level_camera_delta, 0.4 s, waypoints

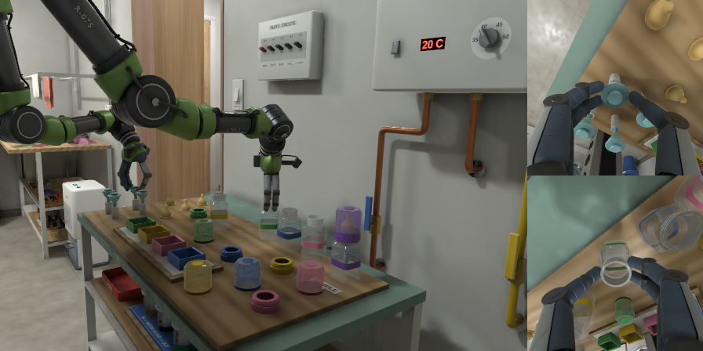R 22 285 1129, 0 100 0, 9 0 -100, 35, tips 0 -26 145, 12 25 147, -12 26 147. L -430 304 1397, 0 100 0, 92 0 -39, 34, tips 0 27 145, 12 -24 147, -12 -24 147. Base. Camera 400, 0 18 98, 100 -2 0

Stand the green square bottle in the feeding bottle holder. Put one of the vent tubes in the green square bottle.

R449447504500489500485t500505499i500496499m500495499 L500500500500500500485t500496499i500503499m500503499 B500500500
